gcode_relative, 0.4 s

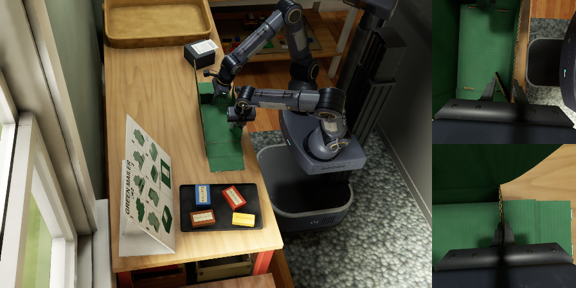R 510 -119 757, 33 0 -95, -2 -100 -1, 2. L 445 78 802, 2 -26 -97, -100 5 -3, 35. Base. Camera 858 1285 2152, -17 -63 -76, -98 19 6

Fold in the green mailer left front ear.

T1 G91 G1 X0.0 Y0.0 Z0.0 A0.0 B0.0 C0.0 S0.0
T2 G91 G1 X19.0 Y32.1 Z43.3 A-0.5 B0.6 C1.0 S0.4
